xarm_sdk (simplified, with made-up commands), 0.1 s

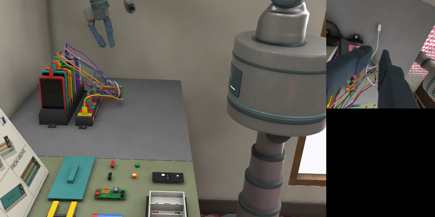R 599 -228 188, -26 7 -96, -96 6 26, 17. Base. Camera 444 1160 539, -4 -91 -40, -100 2 4
arm.set_servo_cartesian([599.3, -228.3, 188.1, 164.9, 2.9, -94.6])
arm.set_gripper_position(161)
base.move(0.0, 0.0, 0.0)

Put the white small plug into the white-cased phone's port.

arm.set_servo_cartesian([570.3, -242.7, 142.5, 161.5, -2.8, -96.2])
